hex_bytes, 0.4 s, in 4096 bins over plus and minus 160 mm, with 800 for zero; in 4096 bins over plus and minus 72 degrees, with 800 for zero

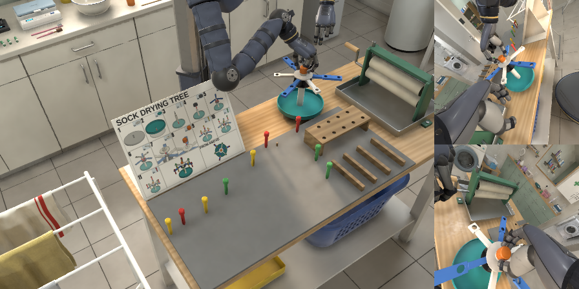R 287 924 1323, 0 100 0, 93 0 -36, 26, tips 14 26 124, 25 66 125, 6 68 125, -10 42 56, -22 42 51. L 376 923 1525, 0 100 0, 22 0 98, 35, tips 15 -22 124, 23 -72 125, 6 -72 125, -10 -40 66, -21 -39 60. Base. Camera 1984, -4 71 71, 100 5 0

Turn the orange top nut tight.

8007F580B8057F947699A80F7CD8037F78747FF8018448038077F984E7FC7F3827800800800800800800A24800800800800800800800800800800800800800800800800800800
